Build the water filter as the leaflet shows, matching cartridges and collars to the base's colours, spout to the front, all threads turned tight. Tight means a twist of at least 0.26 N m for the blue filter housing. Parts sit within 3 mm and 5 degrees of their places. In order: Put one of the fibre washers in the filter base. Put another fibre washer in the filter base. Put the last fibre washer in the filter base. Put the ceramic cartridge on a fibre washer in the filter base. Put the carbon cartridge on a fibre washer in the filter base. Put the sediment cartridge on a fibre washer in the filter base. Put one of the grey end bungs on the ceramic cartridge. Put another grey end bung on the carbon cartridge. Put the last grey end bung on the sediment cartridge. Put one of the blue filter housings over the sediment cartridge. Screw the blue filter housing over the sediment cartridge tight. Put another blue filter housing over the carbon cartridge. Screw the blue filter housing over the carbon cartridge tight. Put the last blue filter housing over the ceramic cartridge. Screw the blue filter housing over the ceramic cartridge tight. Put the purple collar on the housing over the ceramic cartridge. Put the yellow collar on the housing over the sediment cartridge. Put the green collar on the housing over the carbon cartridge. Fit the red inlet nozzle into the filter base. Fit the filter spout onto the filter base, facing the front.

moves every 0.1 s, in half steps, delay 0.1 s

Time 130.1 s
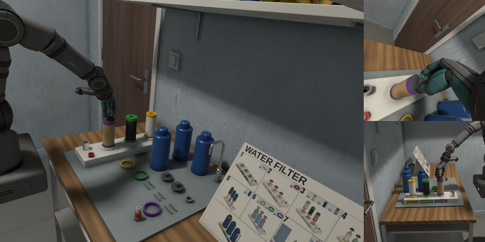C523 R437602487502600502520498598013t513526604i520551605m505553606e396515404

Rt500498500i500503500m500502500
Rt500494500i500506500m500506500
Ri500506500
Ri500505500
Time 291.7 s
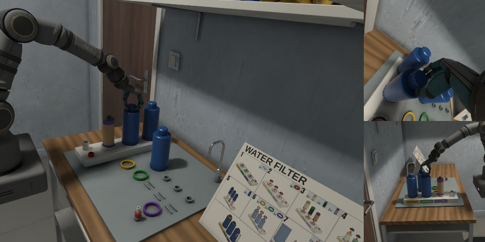C523 R458596502500600500592500539030t508517604i519564605m503555603e386519435

Rt504494500i500507500m501506500
Rt504489500i501513500m501514501
Rt505489500i501509500m502515501
Rt502494500i501503499m503512500
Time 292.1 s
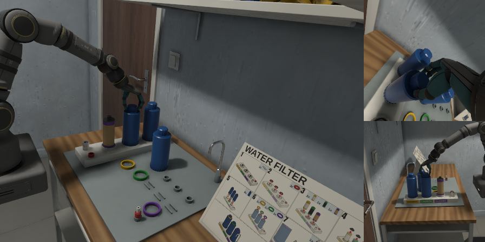C523 R457596503500600500592500539044t511511604i519571606m503564604e386519436

Rt500499500i501497499m502503500
Rt499502500i500496500m501498500
R502494499
R502476499
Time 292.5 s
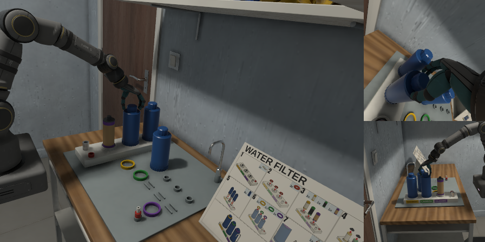C523 R457596503500600500592500540055t513505604i520573605m505574605e386519436

R507456495500496500500t500499500i500501500m500501500
R521434489500488500500
R543426477500478500500
R572430460500470500500
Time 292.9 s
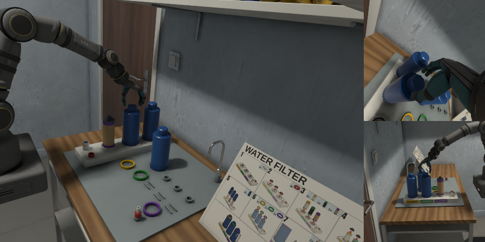C523 R458590503500600500591500542054t513506604i520572605m505573605e386518433

R595448442500464500500
R610474427500462500500
R612500417500462500500
R608524412500460500500
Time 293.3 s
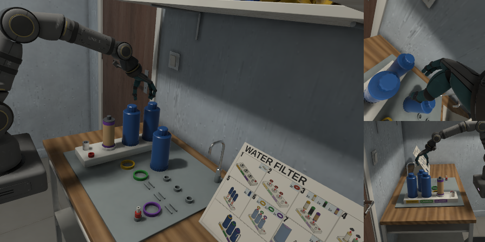C523 R472580494500600500581500558055t513505604i520573605m505573605e393518428

R597544413500458500500
R579560420502458499500
R559568434502462499500
R539564455501470497500
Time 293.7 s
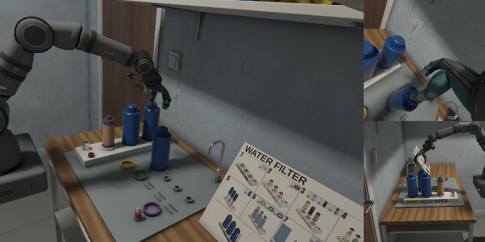C523 R489586480499600500565501576055t513505604i520573605m505573605e406522424

R523552473499478498500
R511530489
R502514495500494500500
R500504500
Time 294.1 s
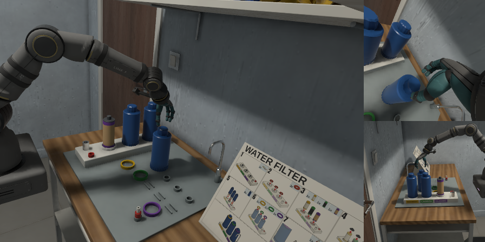C523 R494596473500600500553500585055t513505604i520573605m505573605e414526421

hold
hold
R500518500
R498536501
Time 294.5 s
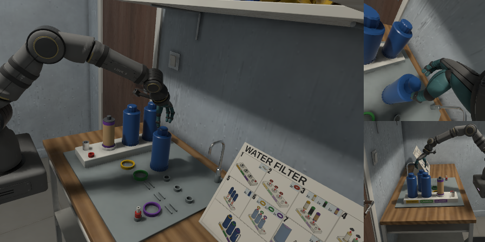C523 R494596473500600500552500585055t513505604i520573605m505573605e414526421

R498546501
R500540500
R500526500
R500512500
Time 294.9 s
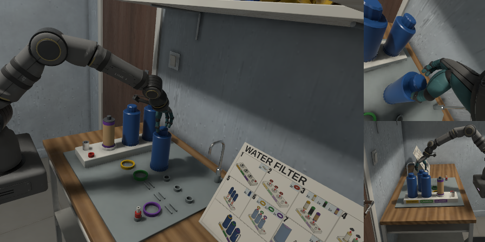C523 R494603474500600500552500585055t513505604i520573605m505573605e416528421

hold
R500500500t500504500i500497500m500497500
Rt500510500i500491500m500492500
Rt500513500i500488500m500488500
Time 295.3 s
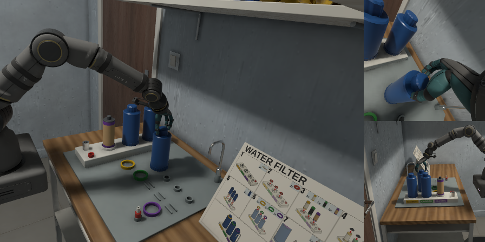C523 R494604474500600500552500585052t513507604i520572605m505572605e416528421

R500500500t500504500i500495500m500494500
Rt500505500i500499500
Rt501512498i500496499m500497499
Rt502520496i499492499m500493498
hold
Rt501520495i499489498m500490497
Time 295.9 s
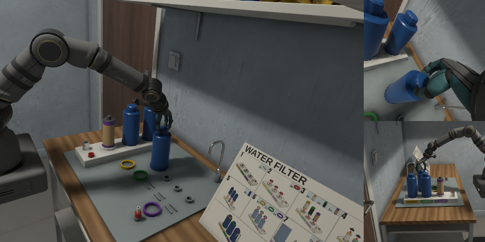C523 R494605474500600500552500585036t513516604i520564605m506565605e416528421

Rm499489497
hold
hold
R497478499498498501500
R492454501498496501500
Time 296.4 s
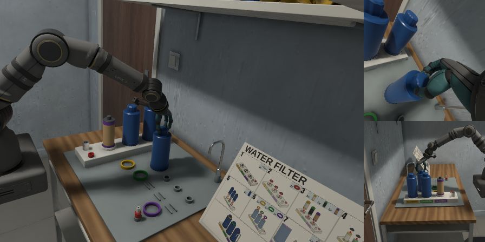C523 R494605474500600500552500585035t513516604i520564605m505564605e416528421

R476424504500488500500
R457404506500478500500
R440394506500468500500
R426390510500462500500
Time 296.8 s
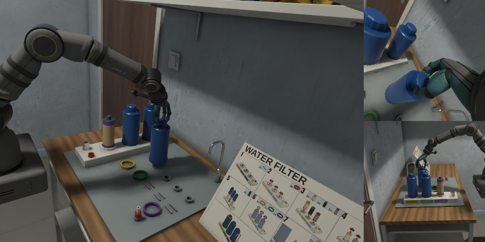C523 R491594474500600500547500588035t513516604i520564605m505564605e412525420

R419394513501460502500
R412396514501458502500
R410398514501458502500
R408402513500456500500
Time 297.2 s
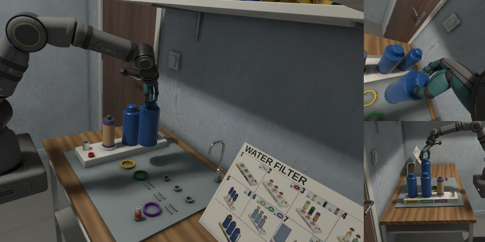C523 R477576476500600500525500597035t513516604i520564605m505564605e403519417

R404406515500456500500
R400410517501456502500
R394420522499456503500
R392434527499456503500
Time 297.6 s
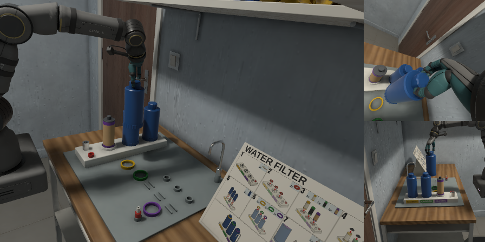C523 R461560479501600500500500600035t513516604i520564605m505564605e395515416

R394460532500458500500
R406484534501464502500
R429510528501474502500
R454524520501482502500
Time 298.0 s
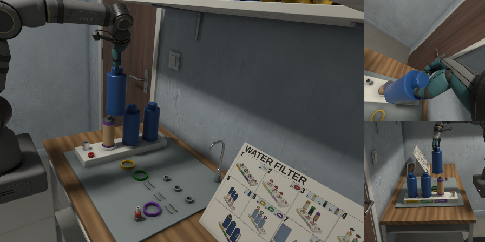C523 R443552484501600500475500597035t513516604i520564605m505564605e389513415

R479522511
R493512503500496500500
hold
hold
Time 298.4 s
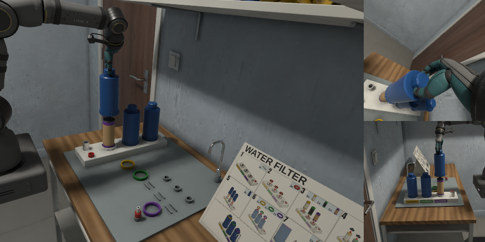C523 R437555487500600500468500595035t513516604i520564605m505564605e387513415

R502498499
hold
hold
R503498501
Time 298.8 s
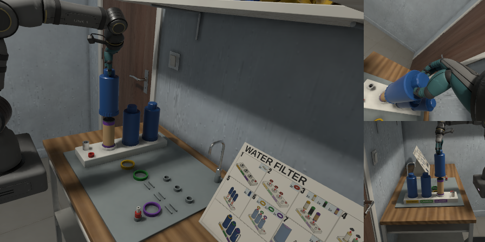C523 R437555487500600500468500595035t513516604i520564605m505564605e387513415

hold
hold
hold
R501512497
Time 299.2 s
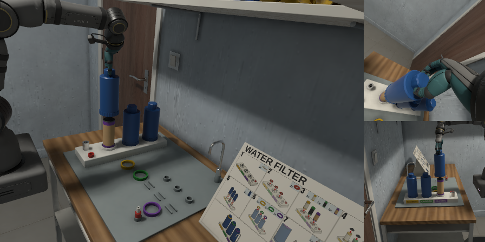C523 R437555487500600500468500595035t513516604i520564605m505564605e387513415

R501528497
R501552497
R501570497
R501590497
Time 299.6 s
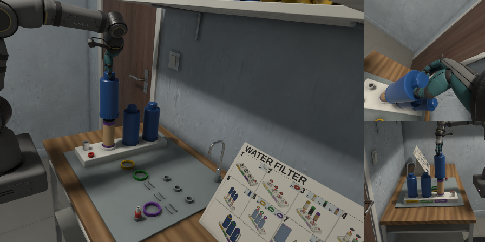C523 R437559487500600500468500595035t513516604i520564605m505564605e387513415

R501602497
R502608499
R502604499
R502590499
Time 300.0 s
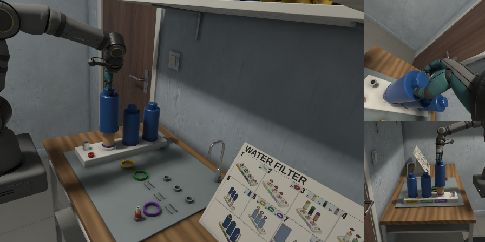C523 R437576487500600500468500595035t513516604i520564605m505564605e388513415

R500574500
R500554500t501520495m501490498
R499540498
R501524497
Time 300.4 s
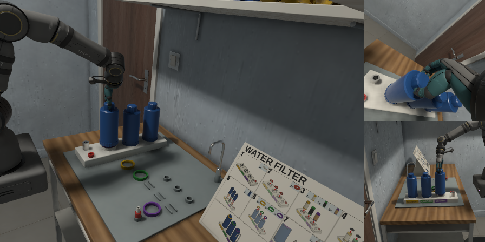C523 R437591487500600500468500595035t513516604i520564605m505564605e392515417

hold
hold
hold
R501502502498544501500t503529491i498485497m499486496
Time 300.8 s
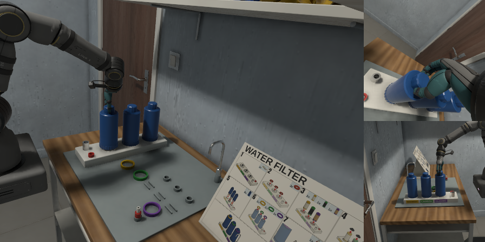C523 R437593486500600500468500595035t512516604i520563605m506564605e393515417

R501504502498586501500t503532489i498483496m499484495
R501504502500612500500t504534488i498482496m499483495
R503504501500612500500
R502504499500602500500
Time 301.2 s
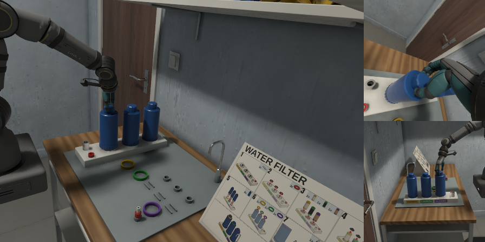C523 R437593487500600499505501600034t511516604i520562605m506564605e385513415

R502504499500590500500
R502504499500580500500
R502504499500576500500
R502504499500576500500t506534487m499483494
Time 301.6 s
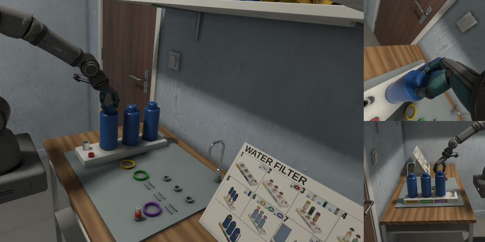C523 R436594487500600499557501582034t511517604i521562605m506564605e377512412

R502504499500578500500
R502504499500580500500
R503504501500592500500t507533487
R504504500499608498500
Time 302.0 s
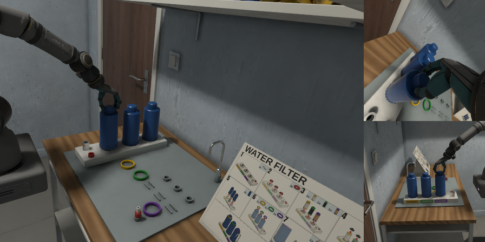C523 R436594487499600499587501549034t511517604i521563605m506565605e376512414

R504504500499624498500
R504504500499630498500
R504504500499632498500
R504504498499632498500t507533487i497482495e589552581
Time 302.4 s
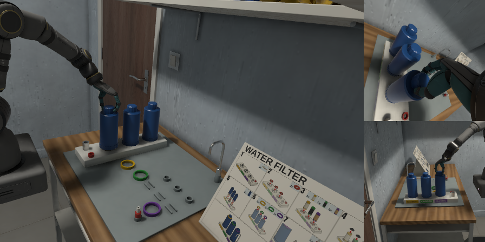C523 R437594487499600500599501484034t512517604i521563605m506564605e388514421

R504504498497634499500
R504504498498632501500t507532489i497483496
R502504499498606501500t502516496i499492498m499492498
R502504499497564499500t499500500i501500500m500501500
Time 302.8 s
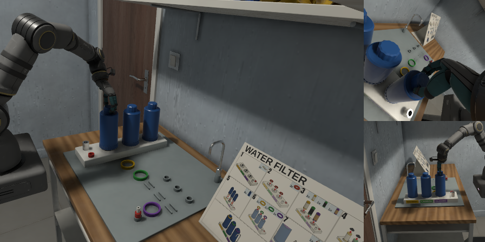C523 R437594487500600500559500419034t513517604i520563605m506564605e402523434

Rt499499500i501501500
Rt499499500i500501500m501502500
Rt500499500i500502500m500502500
Rt500498500i500503500m500503500
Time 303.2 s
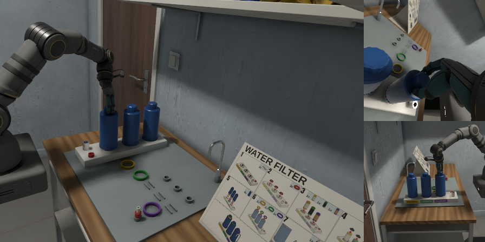C523 R437594487500600499535499406038t512514604i521565605m506566605e404527438

Rt500490500i499509500m500508500
Rt500491500i499507500m499507500
Rt501494500i499503500m499503500
Rt501499500m499499500
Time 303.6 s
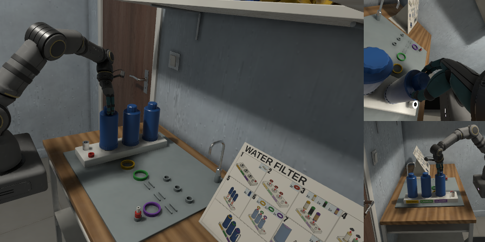C523 R437594487500600499535499406054t512507604i520572605m506573605e405527438

R502500499503472501500i500499500
R502500499503428501500
R499498498502390499500e458448437
R499496498500370500500
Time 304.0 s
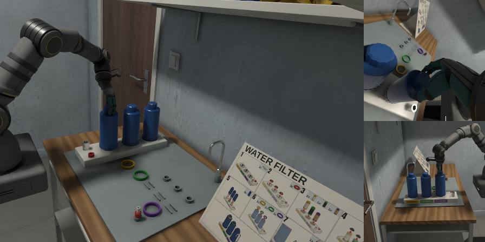C523 R437595487499600500556500417053t513507604i520572605m505572605e403525436

R499498498500366500500
R499498498500364500500
R497500499500364500500
R497500497500364500500
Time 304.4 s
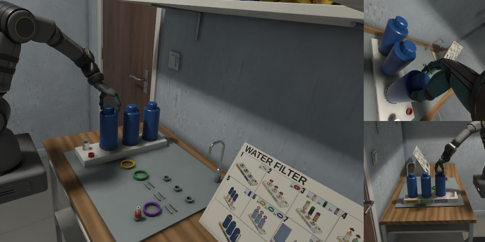C523 R437594487499600500598501482052t513507604i520572605m505572605e392516423

R499500498500378500500
R502498499502398499500
R504496500502416499500
R504498500502424499500
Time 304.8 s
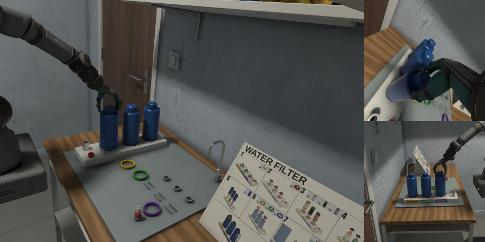C523 R436595487499600499587501550052t513507604i520572605m505572605e377512414

R504498500502426499500
R504500500502426499500
R503498501500428500500
R503498501500422500500
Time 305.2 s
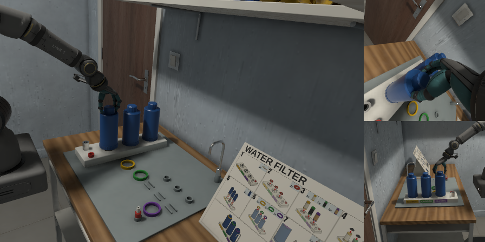C523 R437595486500600499558501582052t513507604i520572605m505572605e376512413

R500500500501404502500
R503498501503384501500
R503498501503370501500
R503498501502364499500
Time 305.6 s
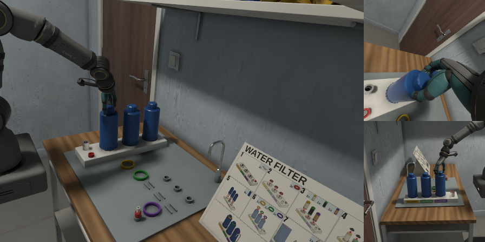C523 R437594486500600499503501600052t513507604i520572605m505572605e384512414

R502500499502362499500
R504500498501364502500
R503500497501364502500
R503502497501366502500
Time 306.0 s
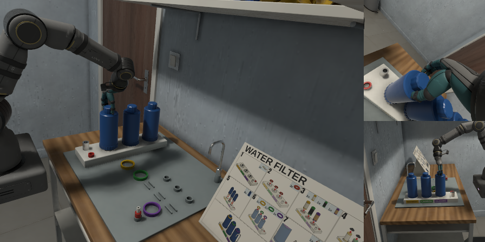C523 R437594487500600500429500571052t513507604i520572605m505572605e401518421

R502500499500364500500
R502500499500366500500
R503500501500366500500
R500500500498376501500
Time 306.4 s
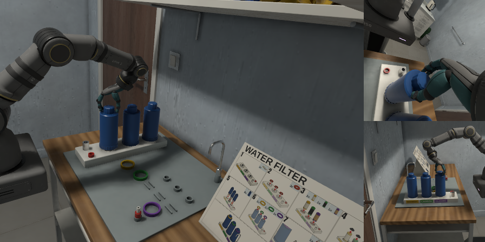C523 R437594486500600500400500497052t513507604i520572605m505572605e413529431

R500498500498414501500
hold
hold
Rt500504500i500497500m500497500
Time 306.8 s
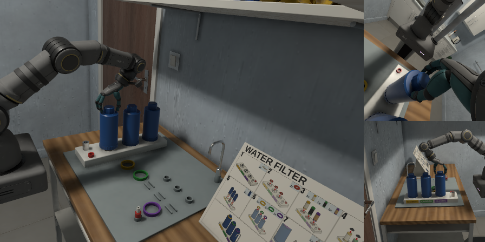C523 R437594487499600499412499452052t513507604i520572605m505572605e415536439

Rt500509500i500491500m500491500
Rt500512500i500488500m500488500
Rt500511500i500488500m500488500
Rt500502500i500499500m500500499
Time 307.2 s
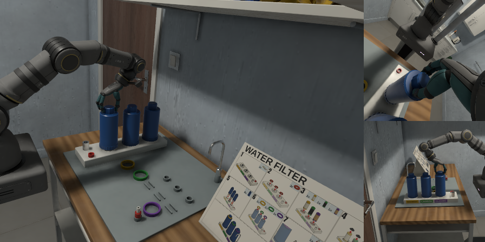C523 R437594487499600499412499452037t513514605i520564606m505564605e415536439

Rt501515497i499494499m500495498
Rt502527492i498489497m500489496
Rt503532489i498485496m499485495
R500500500500510500500t503533488i498482495m499483494
